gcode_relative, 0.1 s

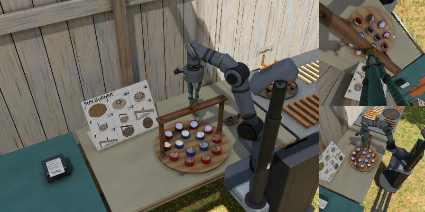R 519 113 335, 0 0 -100, -99 13 0, 19. Base. Camera -665 893 1409, 71 -35 -62, -47 -88 -4

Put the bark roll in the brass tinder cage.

G91 G1 X0.0 Y-0.3 Z-1.6 A0.0 B0.0 C0.0 S13.6
